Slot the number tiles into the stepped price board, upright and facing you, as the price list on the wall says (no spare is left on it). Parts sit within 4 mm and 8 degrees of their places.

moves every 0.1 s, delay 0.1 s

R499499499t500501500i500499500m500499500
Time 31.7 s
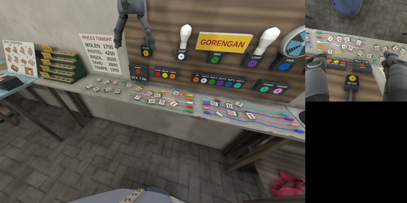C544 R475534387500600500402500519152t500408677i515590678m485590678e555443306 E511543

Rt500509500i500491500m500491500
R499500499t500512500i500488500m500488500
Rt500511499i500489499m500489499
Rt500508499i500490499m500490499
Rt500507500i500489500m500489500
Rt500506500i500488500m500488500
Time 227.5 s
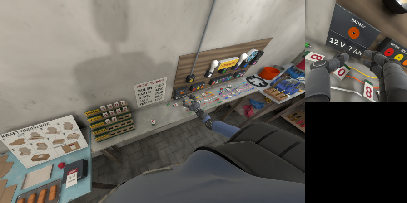C550 R589702434471520594586462535042t500467677i515532678m485532678e664630272 E479549

R551506525488500521500e507486512
R543505520490501518500e503491511
R531502514493501512500e500496509
R518500508495500507500
R508499503
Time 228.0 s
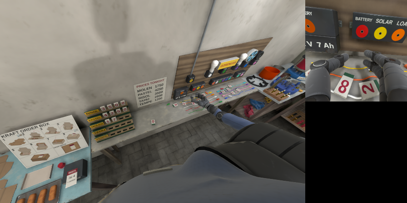C550 R612705445464526590592498538042t500467677i515532678m485532678e667623277 E479549

R502499500499501501500
hold
hold
hold
hold
B500498500
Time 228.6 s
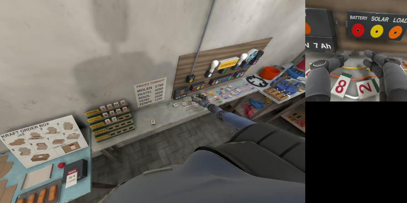C550 R613706446464527589593500538042t500467677i515532678m485532678e667623278 E479549

B500493500
R500498499 B500486500
B500478500
B501471500
B501467500
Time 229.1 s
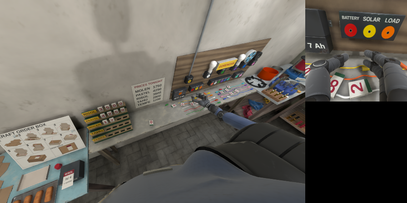C550 R614705446464527589593500537042t500467677i515532678m485532678e667623278 E479549

B501463500
B500461500
B500462500
B501463500
B501466500
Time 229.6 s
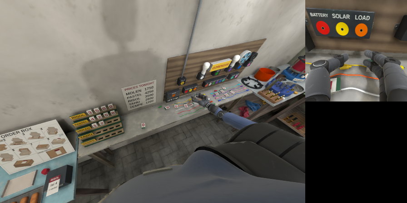C550 R613706446464527589593500538042t500467677i515532678m485532678e665623277 E479549

B500471499
B500478500
B501485500
hold
hold
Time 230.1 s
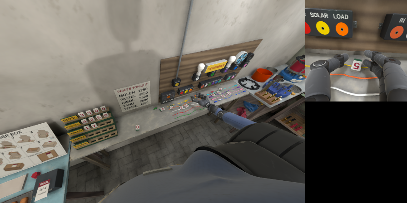C550 R612706446464527589593500538042t500467677i515532678m485532678e666623277 E479549

hold
hold
hold
R495502501
R489504502
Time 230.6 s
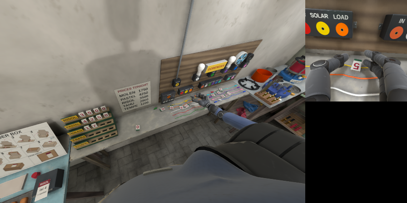C550 R613706446464527589593500538042t500467677i515532678m485532678e667623278 E479549

R486505502
R486504502
R487503502
R488505502
R492507501
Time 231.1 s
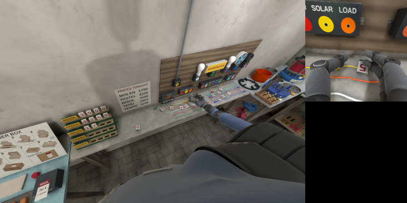C550 R606709448464527589593500538042t500467677i515532678m485532678e664628279 E479549

R497507499
R500503499
hold
hold
hold
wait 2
